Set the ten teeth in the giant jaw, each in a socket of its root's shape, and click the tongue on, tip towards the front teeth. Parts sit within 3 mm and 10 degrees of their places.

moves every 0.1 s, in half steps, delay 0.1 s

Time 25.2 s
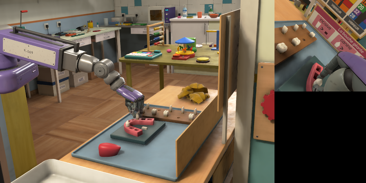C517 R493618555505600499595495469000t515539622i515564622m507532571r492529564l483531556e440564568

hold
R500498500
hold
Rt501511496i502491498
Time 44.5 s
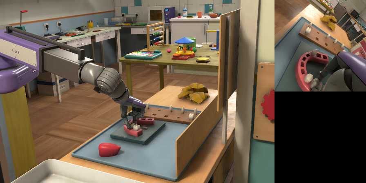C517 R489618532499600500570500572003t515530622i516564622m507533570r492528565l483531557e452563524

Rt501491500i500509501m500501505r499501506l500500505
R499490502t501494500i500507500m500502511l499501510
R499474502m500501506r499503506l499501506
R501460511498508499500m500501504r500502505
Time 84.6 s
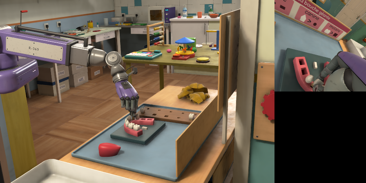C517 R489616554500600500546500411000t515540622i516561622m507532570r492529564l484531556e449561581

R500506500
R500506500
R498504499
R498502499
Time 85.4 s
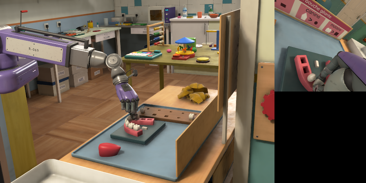C517 R489618554500600500546500411000t515540622i516561622m507532570r492529564l484531556e449563581

Rt500499500i500501500r500500501l501500500
Rr499500500l500500499
Rt500499499r500500499l499500500
Ri500501500r500500499l500500501
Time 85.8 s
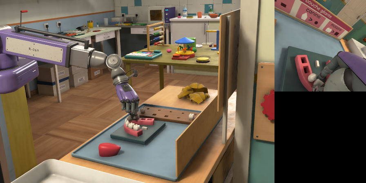C517 R489618554500600500546500411000t515538622i516563622m507532570r492529565l483531556e449563581

Rt500497500i499503501l500500501
Rt500491500i499507501m500500503r500500503l501499504
Rt500489501i499507501m500501507l500500508
R498490499i500504500m500500509r499501509l499500506
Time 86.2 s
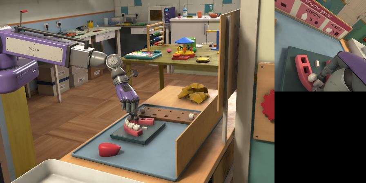C517 R489618554500600500546500411004t515531622i515569623m507532573r492529567l483531559e449563581

R498474499500498500500i500501500m499503510l499501509
R503460513500490500500i500499500l500501505
R509454536500476500500m500503506r500502505l500501506
R516464559500466500500t501499500m500501503r500501503
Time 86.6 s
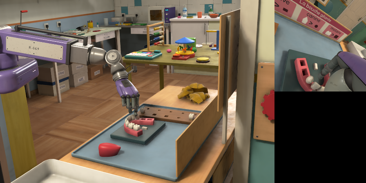C517 R490612557500600500553500415010t514527622i515569623m506535583r492530575l482531567e448557583

R522482572500462500500m500501503r500501503l500501504
R524498579500462500500m500501502
R524502581501460498500i500501500m500501502
R522504580503460500500
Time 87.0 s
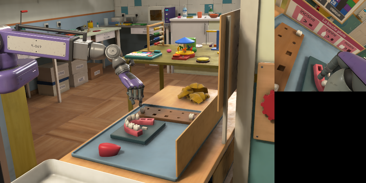C517 R495610570500600499572500430011t515526622i515569623m506536586r492531578l482532570e447556589

R524508579503460500500
R521516566501466498500
R513526544501474498500
R507524523502484501500
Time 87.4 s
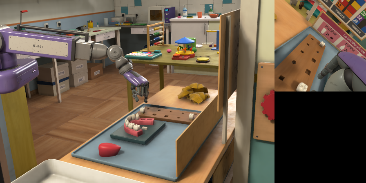C517 R499613586500600499588500452012t515526622i515570623m506536587r492531578l482532570e448558597

hold
R499502502501498498500
hold
hold
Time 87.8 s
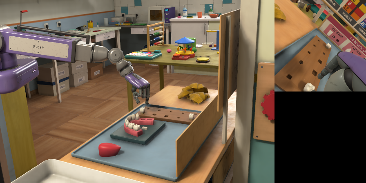C517 R500615587500600500590500455012t515526622i515570623m506536587r492531578l482532570e448560598

R500516497
R500534497t500503500i500496500
R500540497t500506499i501493499
R498532499i501493499
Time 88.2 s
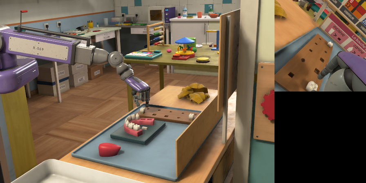C517 R500620587500600500589500455008t515528622i515567623m506536587r492531578l482532570e449564597

R498520499t499505500
R498510499i500501500
Rt500502499r500500499
Rt501507497i500496499m500499497r500499497l501500498
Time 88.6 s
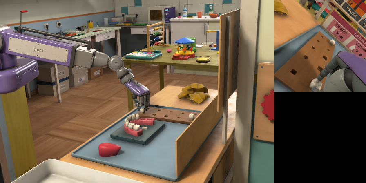C517 R500623587500600500589500455004t515532622i516564622m506536587r492531578l482532570e449567597

Rt502511495i502488497m500498496r500499496l501499496
Rt502511496i502487497m500498496r500499496
Rm500498496r500499496l501499496
Rm500498496r500499496l501500496
R498498499m500499496r500499496
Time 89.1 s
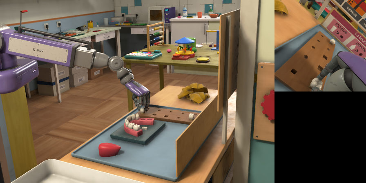C517 R500623587500600500589500455000t515533621i516563622m506534581r492530573l483531564e449567597

R498484499500504500500m500499496r500499496l501500496
R498468499500510500500m500499496r500499496l501500496
R500456497500522500500t501511496m500499496r500499496
R499454494500532500500m500499496r500499496l500500497
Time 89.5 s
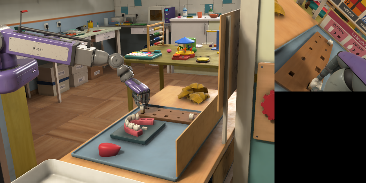C517 R500619587500600500587500451000t515533621i516563622m506533577r492529569l484531560e449565598

R499454489500538500500m500499496r500500496
R498456483500540500500
R499462473500542500500m500500497r500500497l500500499
R499468466500540500500
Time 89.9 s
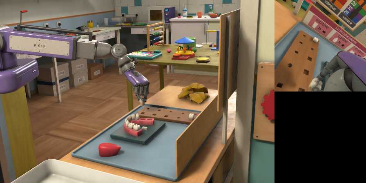C517 R500610584500600500568500427000t515533621i516563622m507532572r492528566l483531557e453556601

R499478460500540500500
R500484456499540502500m500500498r500501498
R499492453499540502500
R499496453500540500500
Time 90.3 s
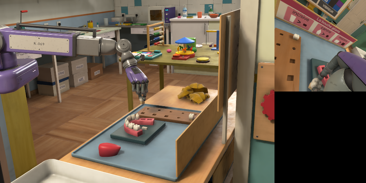C517 R500606576500600500548500412000t515533621i516563622m507532571r492528564l483531556e457553600

R498498455500538500500
R499498453500538500500
R499498453499540502500
R499498453499540502500
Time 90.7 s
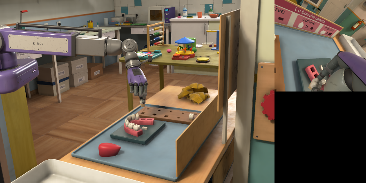C517 R500606566500600500518500402000t515533621i516563622m507532570r492529564l483531556e466553594

R499500453500540500500
R498504455500540500500
R498510458500540500500
R498518462499538502500
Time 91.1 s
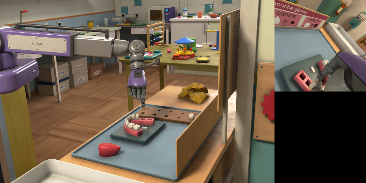C517 R500607556500600500489500401000t515533621i516563622m507532570r492529564l483531556e474554587

R499528476499526502500
R499534492500512500500
R498524499
hold
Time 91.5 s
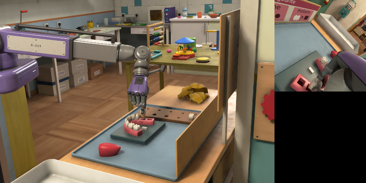C517 R500613554500600500477500403000t515533621i516563622m507532570r492529564l483531556e478559585

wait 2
R498500499
R497502497
R497504497
R497506497
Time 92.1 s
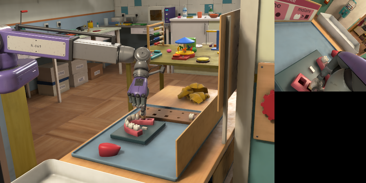C517 R500614553500600500477500403000t515533621i516563622m507532570r492529564l483531556e478560584

R498508499
R498508499
R497506500
R497506500
